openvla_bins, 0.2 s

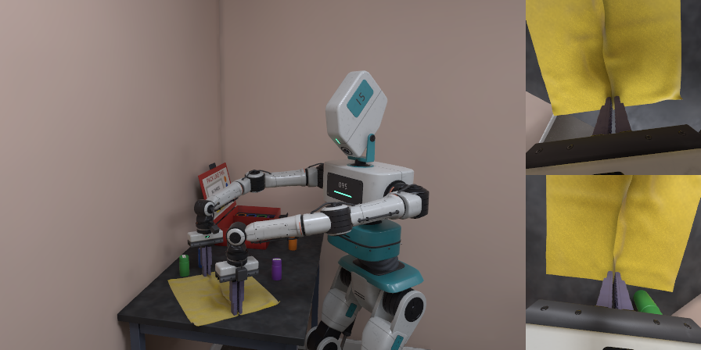R -220 380 1486, 1 99 16, -89 8 -44, 5. L -84 432 1221, -3 98 22, 89 -8 45, 7. Base. Camera 669, 0 -98 -19

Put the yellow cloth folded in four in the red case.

128 124 127 128 128 128 14 128 124 127 128 128 128 16 128 128 128
